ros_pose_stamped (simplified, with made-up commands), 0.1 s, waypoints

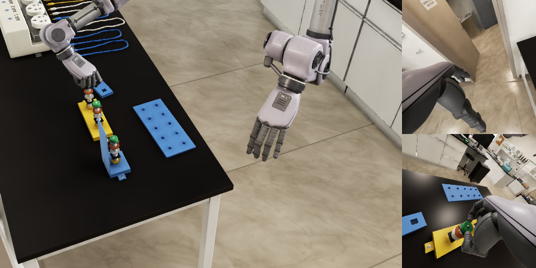R 356 -448 125, 1 -1 -100, -19 98 -1, 10, tips 15 28 108, 22 62 109, 5 44 71, -11 40 64, -27 38 57. L 494 296 420, 0 0 -100, -100 0 0, 96, tips 15 12 123, 26 -105 124, 5 -106 125, -16 -106 122, -40 -102 103. Base. Camera 1338 602 1285, -62 -36 -70, -55 84 5
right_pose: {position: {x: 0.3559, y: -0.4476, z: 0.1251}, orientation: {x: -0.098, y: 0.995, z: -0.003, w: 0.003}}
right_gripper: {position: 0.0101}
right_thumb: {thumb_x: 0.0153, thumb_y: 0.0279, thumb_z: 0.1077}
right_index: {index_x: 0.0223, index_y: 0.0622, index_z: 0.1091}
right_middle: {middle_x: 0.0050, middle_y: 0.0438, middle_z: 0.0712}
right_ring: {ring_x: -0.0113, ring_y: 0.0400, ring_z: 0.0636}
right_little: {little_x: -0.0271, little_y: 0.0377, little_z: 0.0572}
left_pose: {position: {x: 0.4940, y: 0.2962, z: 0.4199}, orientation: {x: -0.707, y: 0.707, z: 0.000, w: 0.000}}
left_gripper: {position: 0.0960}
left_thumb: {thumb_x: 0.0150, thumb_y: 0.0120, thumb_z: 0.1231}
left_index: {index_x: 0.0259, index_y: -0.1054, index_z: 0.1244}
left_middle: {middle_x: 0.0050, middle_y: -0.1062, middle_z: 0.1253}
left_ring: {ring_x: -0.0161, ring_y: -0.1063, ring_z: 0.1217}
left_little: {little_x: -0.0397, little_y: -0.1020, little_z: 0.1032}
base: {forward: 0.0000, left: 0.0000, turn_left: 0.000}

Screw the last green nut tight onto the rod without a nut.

right_pose: {position: {x: 0.3557, y: -0.4476, z: 0.1262}, orientation: {x: -0.098, y: 0.995, z: -0.003, w: 0.003}}
right_gripper: {position: 0.0000}
right_thumb: {thumb_x: 0.0164, thumb_y: 0.0344, thumb_z: 0.1059}
right_index: {index_x: 0.0223, index_y: 0.0562, index_z: 0.1071}
right_middle: {middle_x: 0.0050, middle_y: 0.0438, middle_z: 0.0692}
right_ring: {ring_x: -0.0114, ring_y: 0.0404, ring_z: 0.0615}
right_little: {little_x: -0.0271, little_y: 0.0377, little_z: 0.0560}
left_pose: {position: {x: 0.4943, y: 0.2962, z: 0.4194}, orientation: {x: -0.707, y: 0.707, z: 0.000, w: 0.000}}
base: {forward: -0.0001, left: 0.0002, turn_left: 0.000}
